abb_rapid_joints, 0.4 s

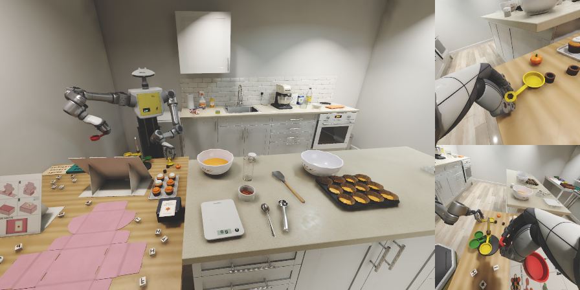R joints 85 89 -82 82 144 -70 -33, 597 -453 351, -28 28 -92, 72 70 0, 19, tips 16 32 134, 26 67 135, 7 67 135, -11 47 60. L joints 31 0 -54 83 -18 -97 120, 622 -38 19, 32 -22 -92, -58 -82 0, 20, tips 15 -32 134, 26 -69 136, 7 -68 135, -11 -43 70. Torso joints 772. Base. Camera 2029 -486 779, -75 51 -41, 57 82 -1
T_ROB_R: MoveAbsJ [84.6,88.8,-82.4,82.1,143.9,-70.0,-33.2], vmax, fine, tool0;
T_ROB_R: g_MoveTo 19.3;
T_ROB_R: Set_thumb [15.5,31.7,133.6];
T_ROB_R: Set_index [26.0,67.2,135.1];
T_ROB_R: Set_middle [7.0,67.4,135.5];
T_ROB_R: Set_ring [-10.9,46.6,59.6];
T_ROB_L: MoveAbsJ [31.0,-0.2,-54.2,82.7,-18.2,-97.0,120.5], vmax, fine, tool0;
T_ROB_L: g_MoveTo 20.0;
T_ROB_L: Set_thumb [15.5,-32.0,134.2];
T_ROB_L: Set_index [25.9,-68.8,135.6];
T_ROB_L: Set_middle [6.9,-67.7,135.0];
T_ROB_L: Set_ring [-10.9,-43.4,70.5];
Set_torso [772.5];
Set_base [0.0,0.0,0.0];

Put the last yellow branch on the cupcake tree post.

T_ROB_R: MoveAbsJ [84.7,88.8,-82.4,82.3,143.8,-70.1,-33.0], vmax, fine, tool0;
T_ROB_R: g_MoveTo 4.3;
T_ROB_R: Set_thumb [14.5,45.8,129.7];
T_ROB_R: Set_index [24.0,58.1,132.6];
T_ROB_R: Set_middle [6.5,60.8,132.3];
T_ROB_L: MoveAbsJ [31.2,4.1,-52.4,97.1,-16.7,-99.5,113.3], vmax, fine, tool0;
T_ROB_L: g_MoveTo 4.0;
T_ROB_L: Set_thumb [16.8,-47.6,129.5];
T_ROB_L: Set_index [24.5,-59.4,132.2];
T_ROB_L: Set_middle [6.3,-59.9,131.9];
T_ROB_L: Set_ring [-10.9,-43.5,65.8];
Set_base [0.1,0.0,0.0];
